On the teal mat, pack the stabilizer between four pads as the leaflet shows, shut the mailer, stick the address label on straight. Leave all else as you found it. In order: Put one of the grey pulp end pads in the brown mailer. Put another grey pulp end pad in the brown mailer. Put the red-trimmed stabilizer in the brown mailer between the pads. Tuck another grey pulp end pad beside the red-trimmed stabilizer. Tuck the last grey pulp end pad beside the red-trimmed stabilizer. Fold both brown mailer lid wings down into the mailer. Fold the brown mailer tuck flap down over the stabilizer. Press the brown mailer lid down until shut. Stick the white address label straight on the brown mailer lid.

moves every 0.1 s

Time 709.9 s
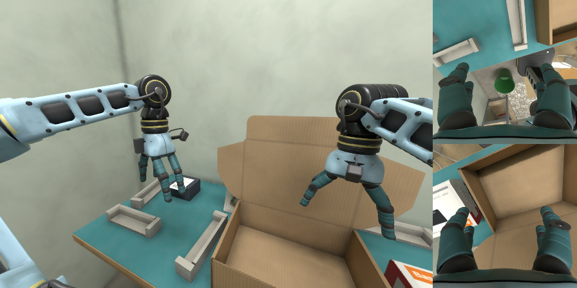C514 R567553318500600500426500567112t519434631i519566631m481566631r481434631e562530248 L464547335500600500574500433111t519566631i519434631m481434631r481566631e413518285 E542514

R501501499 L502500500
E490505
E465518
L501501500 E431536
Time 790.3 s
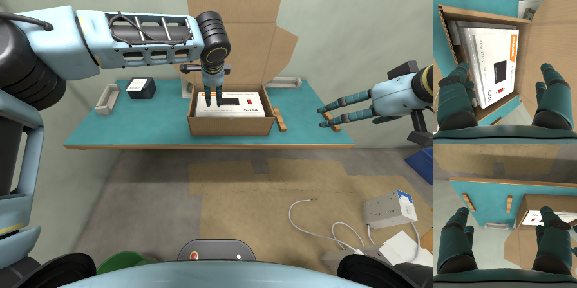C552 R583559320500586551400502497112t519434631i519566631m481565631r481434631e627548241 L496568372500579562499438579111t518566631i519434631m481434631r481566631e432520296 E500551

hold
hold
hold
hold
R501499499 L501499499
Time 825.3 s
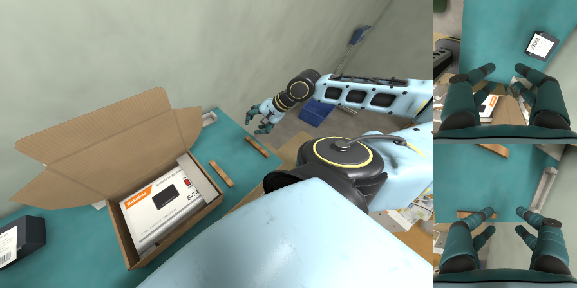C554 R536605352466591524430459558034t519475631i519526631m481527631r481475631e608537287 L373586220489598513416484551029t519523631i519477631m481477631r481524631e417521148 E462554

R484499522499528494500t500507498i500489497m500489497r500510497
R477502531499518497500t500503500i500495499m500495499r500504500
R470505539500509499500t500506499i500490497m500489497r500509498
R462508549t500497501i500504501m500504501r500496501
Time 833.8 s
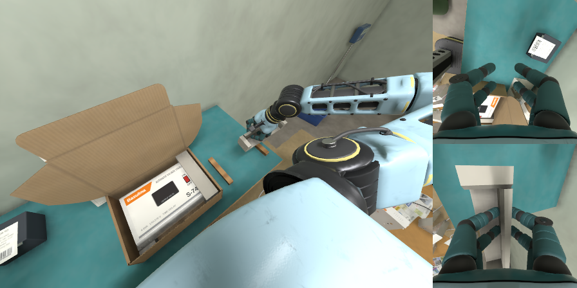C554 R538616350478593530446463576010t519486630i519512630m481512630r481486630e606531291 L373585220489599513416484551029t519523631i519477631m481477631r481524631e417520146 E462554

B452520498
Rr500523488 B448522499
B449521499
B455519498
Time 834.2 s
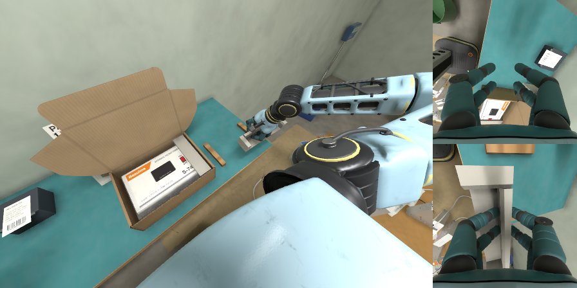C554 R538615351478593531446462575010t519486630i519512630m481512630r481486630e605532293 L373585221489598514416484551029t519523631i519477631m481477631r481524631e417521148 E462554

B464515498
B475510499
B488504500
hold
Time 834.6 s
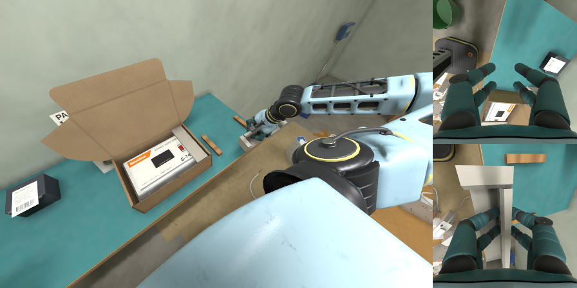C554 R538615352478593531446462575010t519486630i519512630m481512630r481486630e606532294 L373586221489598514415483551029t519523631i519477631m481477631r481524631e418521149 E462554

hold
hold
hold
hold
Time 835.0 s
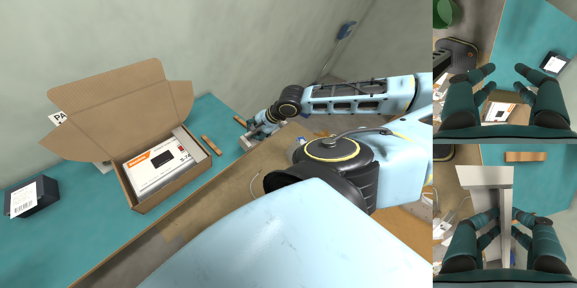C554 R539615351478593530446463575010t519486630i519512630m481512630r481486630e606531293 L374585221489599513416484551029t519523631i519477631m481477631r481524631e418520148 E462554

hold
hold
hold
Rt500516492m500483493
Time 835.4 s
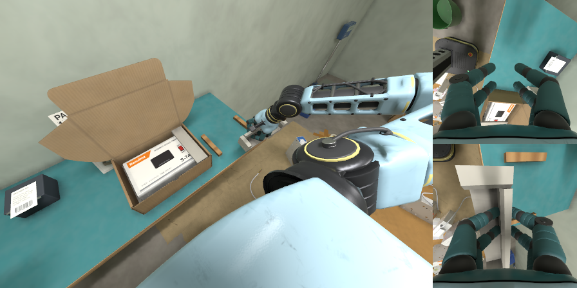C554 R539615351478593530446463575010t519486630i519512630m481512630r481486630e606531293 L374585221489598513416484551029t519523631i519477631m481477631r481524631e418520148 E462554

hold
hold
E507500
E530499
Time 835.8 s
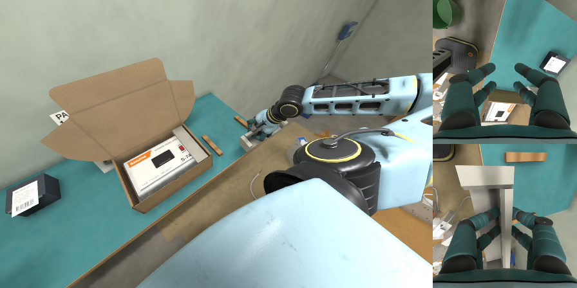C554 R541615351479593531447463576010t519486630i519512630m481513630r481486630e607531291 L374585223489598514416484552029t519523631i519477631m481477631r481524631e417520149 E463554

E560498
E587497
E597497
E586498
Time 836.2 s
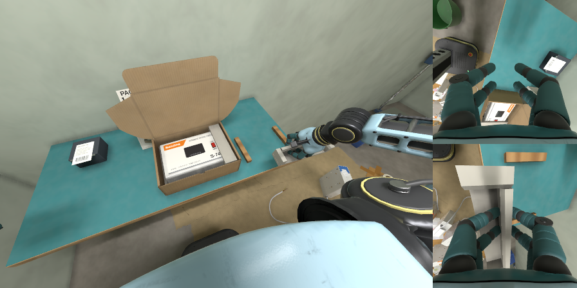C553 R579616329491593536477463590010t519486630i519512630m481513630r481486630e621532250 L378586267495598516440484578029t519523631i519477631m481477631r481524631e393521183 E483553

E557499
hold
hold
hold
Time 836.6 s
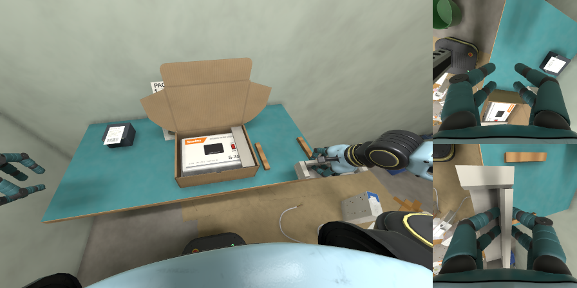C553 R592616316496593537490463592010t519486630i519512630m481513630r481486630e622532232 L385586284497598517452484586029t519523631i519477631m481477631r481524631e387521199 E491553

hold
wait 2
R480498505492507507500 L518504508494496488500t500505501i500494501m500495500r500505500
R459495511483514513500 L535509518488492477500t500517501i500482501m500483500r500517500
R443493516477519518500 L547513525483489468500t500524500i500476500m500476500r500523500
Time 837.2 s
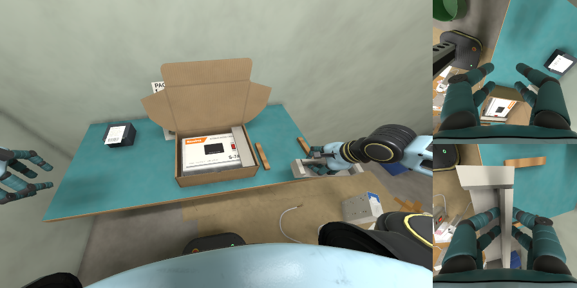C553 R589615317494594533496467594010t519487630i519513630m481513630r481486630e624535239 L388586286504599514449490585034t519526631i519475631m481475631r481526631e382524206 E491553

R439492518475521519500 L551515528482488465500
R438491516475521520500 L552515526482487464500
R439491515475521520500 L552515524482487464500i500495500
R439492515475520520500 L552515524482487465500
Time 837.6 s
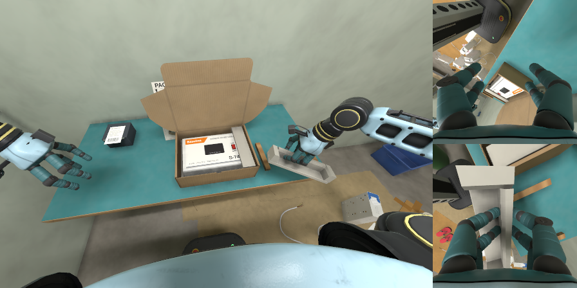C553 R565612323475597504528503596010t519487630i519513630m481513630r481487630e625549260 L408592296548588495442536573077t519547631i519453631m481453631r481546631e373549223 E491553

R439493516475520520500 L552516525482488465500
R439493516476521520500 L553516525482488465500
R440493515476521520500 L553516525482488465500
R440493514476521520500e476525537 L553516524482487465500
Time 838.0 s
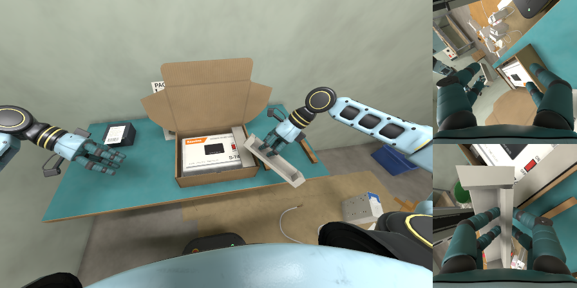C553 R542609328452586485545539580010t519487630i519513630m481513630r481487630e619561277 L426596305581558488456573552079t519548631i519452631m481453631r481547631e378575235 E491553

R440493515476521520500e476523532 L553516524483487465500
R439493515476522520500e475521529 L553516524483487465500
R440494515476522520500 L553516524483487465500
R440494514476522520500 L554517524482486465500
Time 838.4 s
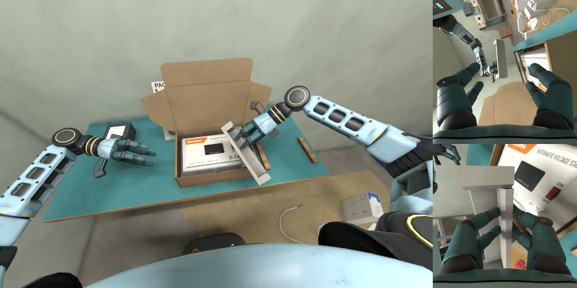C553 R520606333429566477549571551010t519487630i519513630m481513630r481487630e610569287 L445601314598516493486594530079t519548631i519452631m481453631r481547631e387591241 E491553

R440495514476522520500t500515493m500481491 L554517524482486466500
R440494514476522520500 L555517523482486466500
R443495514477521519500 L552516521483487468500
R461496510484516513500 L537512514488490477500e542529498
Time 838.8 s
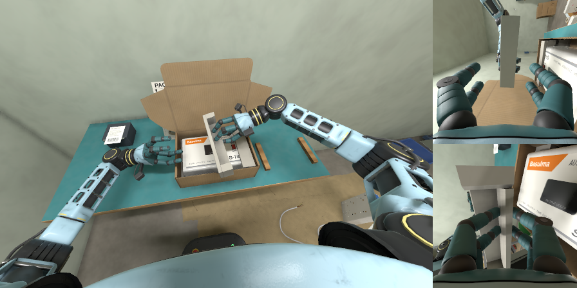C553 R498603337411541480539591514010t519487630i519513630m481513630r481487630e601578293 L463606322596475509524597509079t519548631i519452631m481453631r481547631e404606243 E491553

R482499505493509507500 L519506507e524516497
R496500501
hold
hold
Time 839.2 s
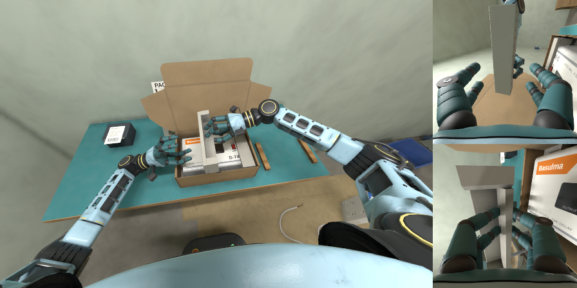C553 R492603339407535485534594505010t519487630i519513630m481513630r481487630e598581293 L468607325593466515534594505079t519548631i519452631m481453631r481547631e410610242 E491553

hold
L501500499500500500500
R502500499
R503500499
hold
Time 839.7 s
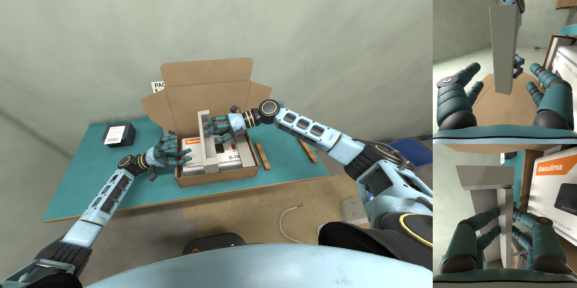C553 R493603339407535485534594506010t519487630i519513630m481513630r481487630e599581293 L468607325593466515534594505079t519548631i519452631m481453631r481547631e410610242 E491553

hold
hold
L510493501499500507500
L519486504498500514500
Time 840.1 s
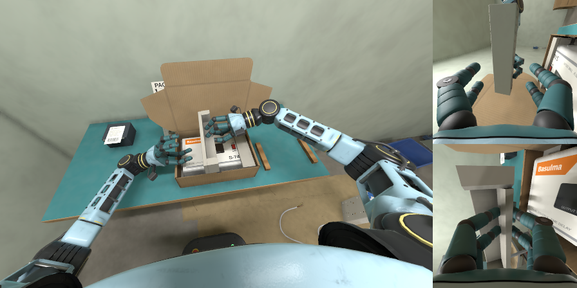C553 R493603339407535485534594506010t519487630i519513630m481513630r481487630e599581293 L469606325594470515530595505079t519548631i519452631m481453631r481547631e409610242 E491553

L525480504498501518500
L526480504498500519500
L525484504499500515500
L525489503499500510500
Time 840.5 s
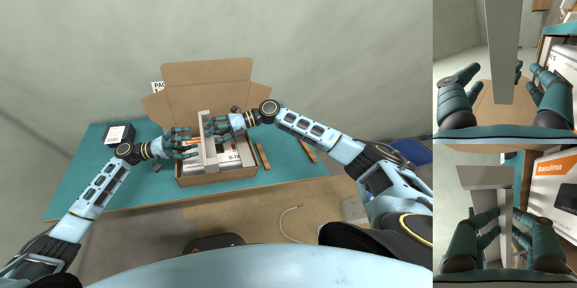C553 R493603339407535485534594506010t519487630i519513630m481513630r481487630e599581293 L478600327598489515510599502079t519548631i519452631m481453631r481547631e404606244 E491553

L525493503
L524496503e504499510
L517498502
L509499500
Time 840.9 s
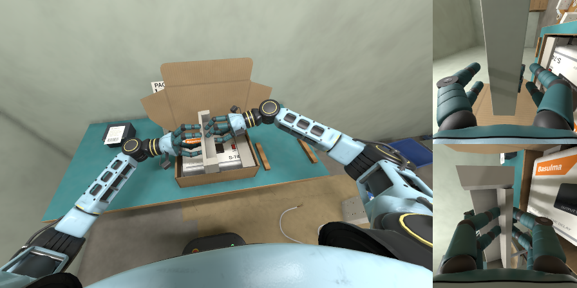C553 R493603339407535485534594506010t519487630i519513630m481513630r481487630e599581293 L485599328599492515508600502079t519548631i519452631m481453631r481547631e405606248 E491553

hold
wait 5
L501500498
hold
hold
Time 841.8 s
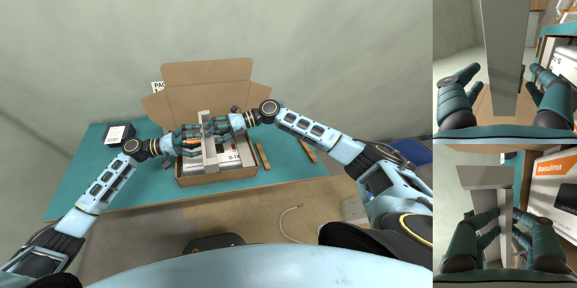C553 R493603339407535485534594506010t519487630i519513630m481513630r481487630e599581293 L485599328599492515508600502079t519548631i519452631m481453631r481547631e405606248 E491553

hold
Lt500494500i500504500m500505500r500496500
hold
Li500504500r500496500
Lt500495500i500504500m500505500r500496500
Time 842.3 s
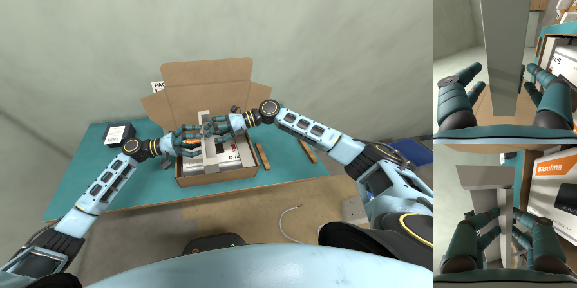C553 R493603339407535485534594506010t519487630i519513630m481513630r481487630e599581293 L485599328599492515508600502070t519542631i519456631m481457631r481544631e405606248 E491553

Lt500495500i500504500m500505500r500496500
Lt500495500i500505500m500505500r500495500
Lt500495500i500505500m500505500r500495500
Lt500495500i500505500m500505500r500495500
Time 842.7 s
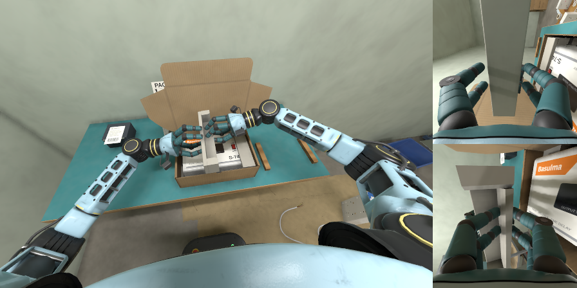C553 R493603339407535485534594506010t519487630i519513630m481513630r481487630e599581293 L485599328599492515508600502061t519537631i519460631m481461631r481540631e405606248 E491553

Lt500495500i500505500m500505500r500495500
Lt500495500i500505500m500505500r500495500
Lt500500501i500505500m500501500r500495500
Lt500501500i500505500r500495500
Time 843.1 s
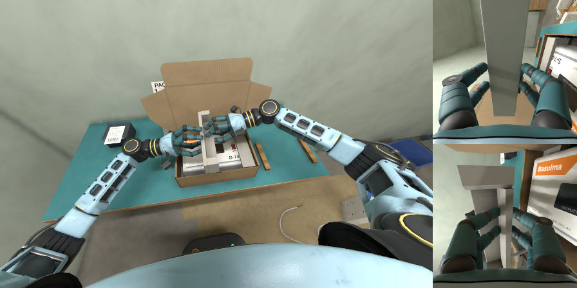C553 R493603339407535485534594506010t519487630i519513630m481513630r481487630e599581293 L485599328599492515508600502052t519534631i519465631m481465631r481534631e405606248 E491553

Li500500499m500499500r500495500
Lt500495499i500505499m500506499r500495499
Lt500490499i500513498m500514498r500487498
Lt500486497i500521496m500522495r500480495
Lt500486497i500521495r500479494
Lt500487497
Lr500480495
hold
L501500499
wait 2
Rt500507497i500489496m500490497r500512495
Rt500499500i500501500m500499500r500499500
Rt500498500i500502500m500502500r500498500
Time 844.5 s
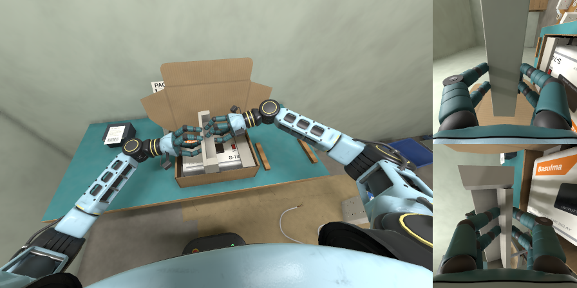C553 R493603339407535485534594506013t519485630i519514631m481514631r481485630e599581293 L485599328599492515508600502047t519531631i519467631m481467631r481531631e405606248 E491553

Rt500496500i500504500m500504500r500496500
Rt500493500i500508500m500508500r500493500
Rt500493500i500508500m500508500r500493500
Rt500495500
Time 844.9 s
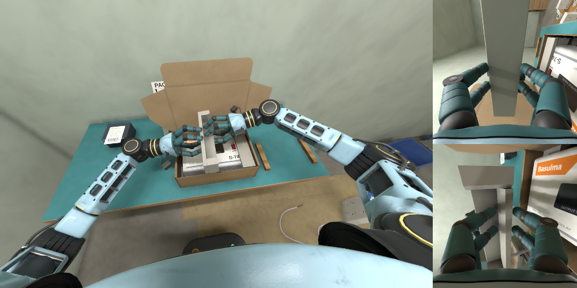C553 R493603339407535485534594506027t519478630i519521631m481521631r481479631e599581293 L485599328599492515508600502047t519531631i519467631m481467631r481531631e405606248 E491553

Rt500498501
R505498499
R513495501
R524491502
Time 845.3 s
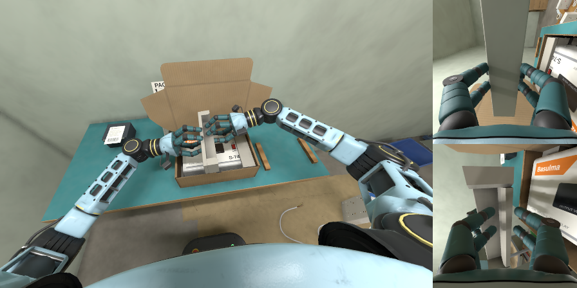C553 R494602339407535485534594506030t519477631i519523631m481523631r481477631e600580292 L485599328599492515508600502047t519531631i519467631m481467631r481531631e405606248 E491553

R535487504
R547486506e519485489 L499501500500500505500
R556488508e521484486 L495503500498500514500
R555491508e518487487 L492505500496500525500
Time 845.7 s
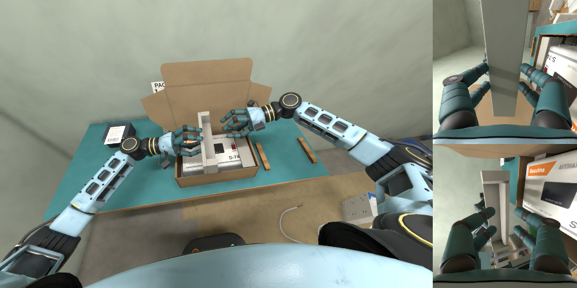C553 R509598342407535486534594506030t519477631i519523631m481523631r481477631e607576288 L484600328599498515502600501047t519531631i519467631m481467631r481531631e403604249 E491553

R546496506499499501500e512492490 L488506500495500533500
R531499503 L486507501494499538500
L484508502494499540500
R507500500 L484508502494499540500
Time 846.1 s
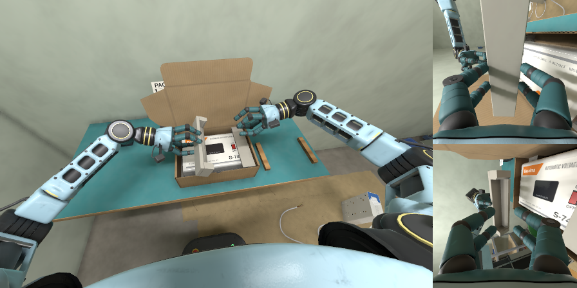C553 R521596343407534485534594505030t519477631i519523631m481523631r481477631e610573285 L480603328591540514461592494047t519531631i519467631m481467631r481531631e392591255 E491553

L485508502494500540500
L486508502494500541500
L486509502494499541500
L486509502494499541500
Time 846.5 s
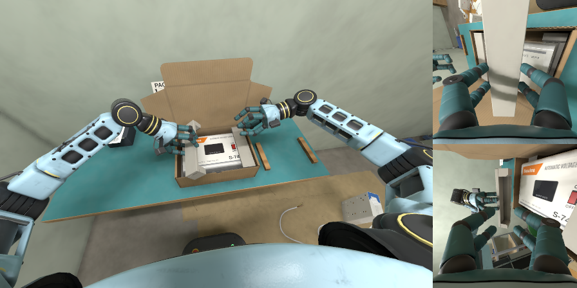C553 R521596344407534485534594505030t519477631i519523631m481523631r481477631e610573285 L473608329557582509419558487047t519531631i519467631m481467631r481531631e393580266 E491553

L487509502494499541500
L488509502494500541500
L488510502494500541500
L491508501495500534500
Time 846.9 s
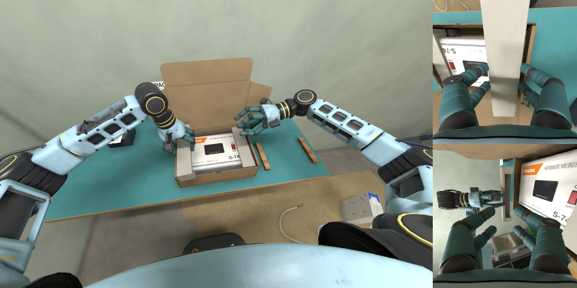C553 R521596344407534485534594505030t519477631i519523631m481523631r481477631e610573285 L467612330513599502402513484047t519531631i519467631m481467631r481531631e402572279 E491553

L495504499497500521500
hold
hold
hold
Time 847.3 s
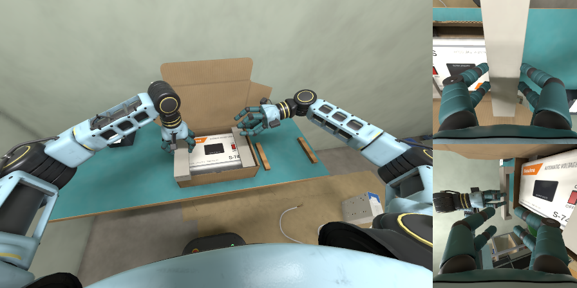C553 R521596343407534485534594505030t519477631i519523631m481523631r481477631e610573285 L465612330500600501401500483047t519531631i519467631m481467631r481531631e406569283 E491553

hold
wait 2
L500506509
L498511518
L497515524
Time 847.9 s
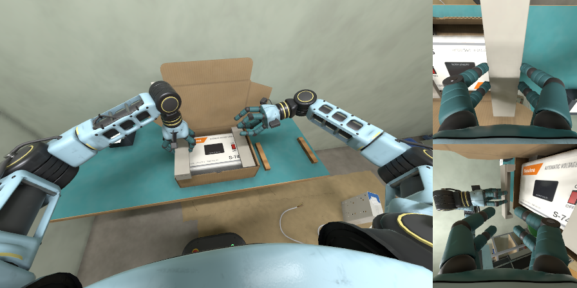C553 R521596344407534485534594505030t519477631i519523631m481523631r481477631e610573285 L465614332500600500401500484047t519531631i519467631m481467631r481531631e408570284 E491553

L497515523500499499500
L499517517
L500518509
L501519503
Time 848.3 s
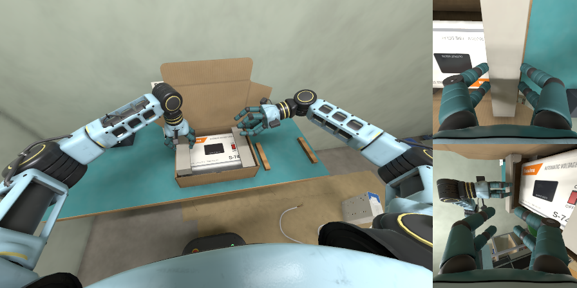C553 R521596343407534485534594505030t519477631i519523631m481523631r481477631e610573285 L464620339501600500401501483047t519531631i519467631m481467631r481531631e411571285 E491553

L501520500
L501520499
L501518499
L501513499
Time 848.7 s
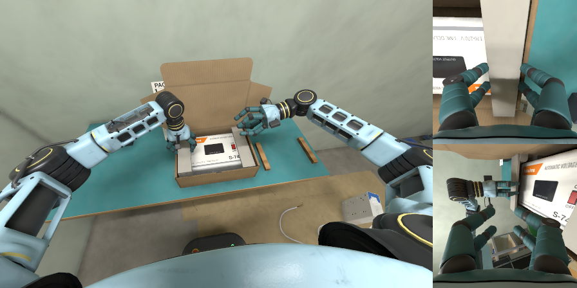C553 R521596343407534485534594505030t519477631i519523631m481523631r481477631e610573285 L464627339501600500401501483047t519531631i519467631m481467631r481531631e411574284 E491553

hold
hold
L502501499
hold
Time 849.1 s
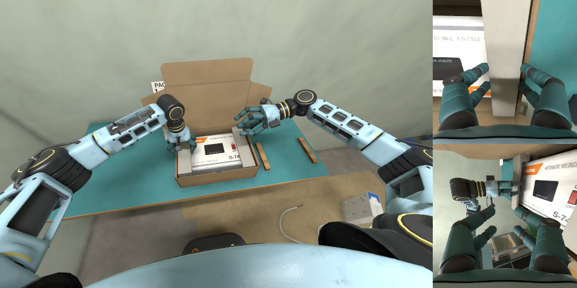C553 R521596343407534485534594505030t519477631i519523631m481523631r481477631e610573285 L464629340501600500401501483047t519531630i519467631m481467631r481531631e411575284 E491553

hold
L502500499500500500500t500494499i500510498m500510498r500490498
Lt500501500i500501500m500501500r500501500
Lt500502500i500498500m500498500r500502500
Lt500504500i500496500m500496500r500503500
Lt500509500i500489500m500489500r500510500
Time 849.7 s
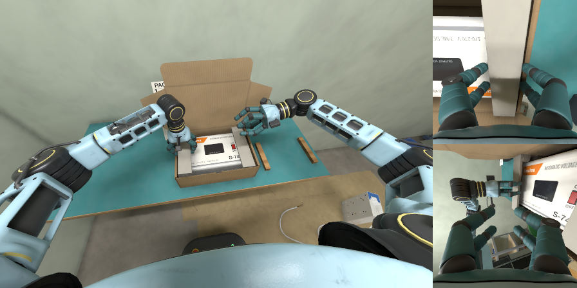C553 R521596343407534485534594505030t519477631i519523631m481523631r481477631e610573285 L464629339501600500401501483054t519535631i519465631m481464631r481535631e411575284 E491553

Lt500523500i500477500m500477500r500524500
Lt500519500i500482500m500482500r500520500
Lt500511500r500513500
Lm500497500
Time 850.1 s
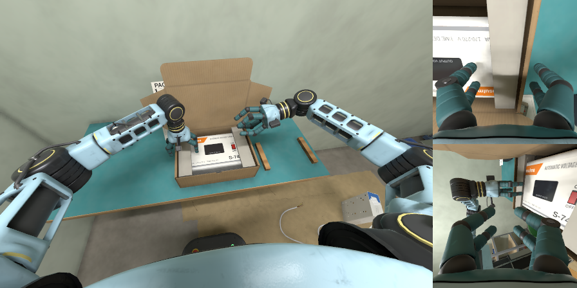C553 R521596343407534485534594505030t519477631i519523631m481523631r481477631e610573285 L464629339501600500401501483092t519555631i519446631m481446631r481554631e411575284 E491553

Li500499500m500499500
L498501499501500496500r500499500e492499496
L494504498502500489500r500499500e480503487
L489506497503500482500
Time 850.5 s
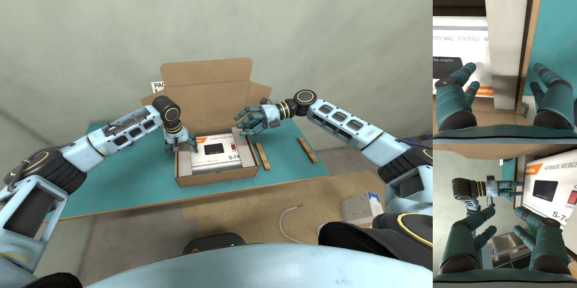C553 R521597343407534485534594505030t519477631i519523631m481523631r481477631e610573285 L463630339508600501402508483092t519554631i519445631m481445631r481554631e409575283 E491553

L486508496503500479500
L486508496504500477500
L486508497504500477500
L486509497504500477500
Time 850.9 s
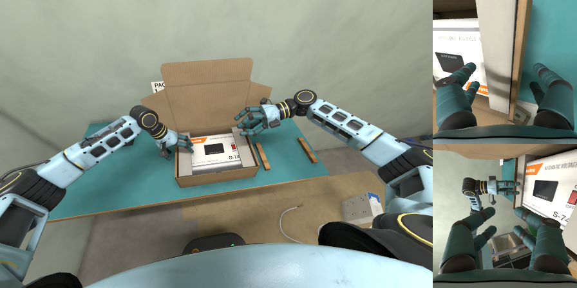C553 R521596343407534485534594505030t519477631i519523631m481523631r481477631e610573285 L458632338535594505408535484092t519554631i519446631m481445631r481554631e398579273 E491553

L486509496504500477500
L486510496504500478500
L487510496504500478500
L489511498503500482500
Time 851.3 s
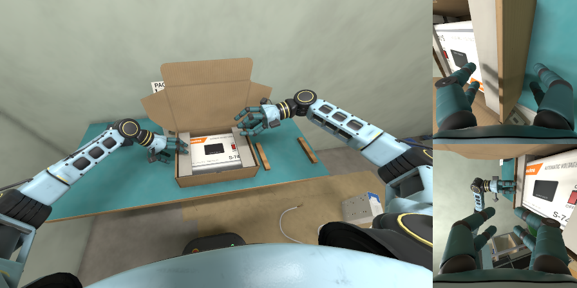C553 R521596344407534485534594505030t519477631i519523631m481523631r481477631e610573285 L454636337558581509420559487092t519554631i519446631m481445631r481554631e393583263 E491553

L493513498
L497515499
L500516499
L503513499
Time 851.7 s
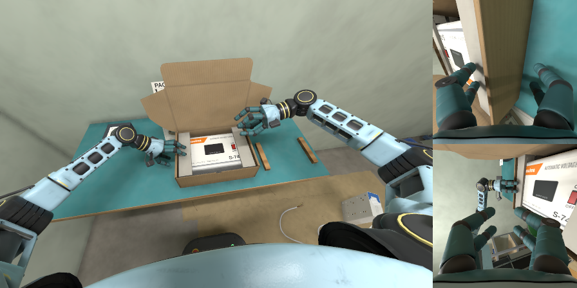C553 R521596344407534485534594505030t519477631i519523631m481523631r481477631e610573285 L452640337563577510424564487092t519554631i519446631m481445631r481554631e393586260 E491553

L507507500
L510501500
L511497500m500501500
L509489500
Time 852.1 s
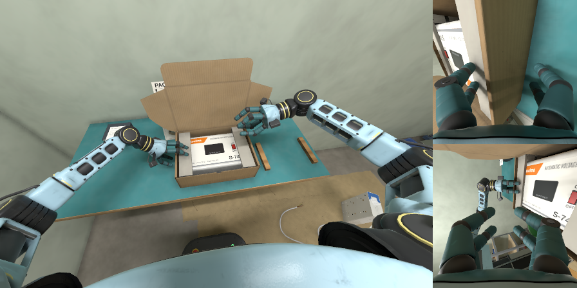C553 R521596344407534485534594505030t519477631i519523631m481523631r481477631e610573285 L455641338564576510425564487093t519554631i519445631m481444631r481554631e394587261 E491553

L506477498m500502500
L502463492m500501500e487485496
L500450484e480479490
L499442477
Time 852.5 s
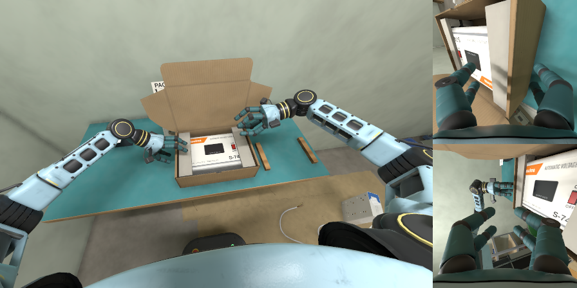C553 R521596344407534485534594505030t519477631i519523631m481523631r481477631e610573285 L456628335563577511424564487093t519554631i519445631m481446631r481554631e390583260 E491553

L499438473
L500448476
L500469485
L501487493
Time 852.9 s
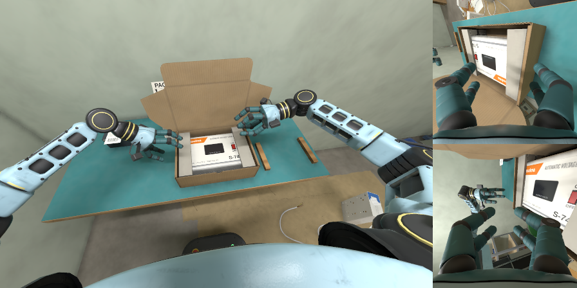C553 R521596344407534485534594505030t519477631i519523631m481523631r481477631e610573285 L455612328563577511424564487093t519554631i519445631m481446631r481554631e384576255 E491553

hold
hold
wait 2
R501500499 L501499499
R501496499e499496501 L501495499e499494499
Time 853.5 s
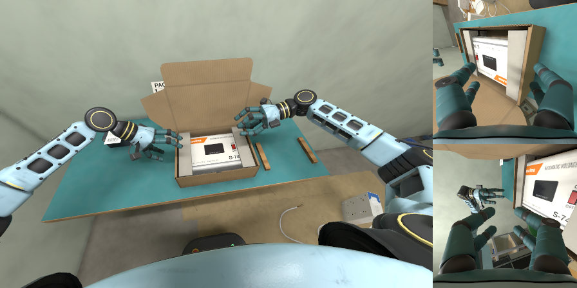C553 R521596344407534485534594505030t519477631i519523631m481523631r481477631e610573285 L455611327563577510424564487093t519554631i519445631m481446631r481554631e384576255 E491553

R501488499e499488501 L501487499e499487499
R501478499e499480501 L501478499e499479499
R501471499e499475501 L501471499e500475500
R501469499e499473501 L501469499e500472500
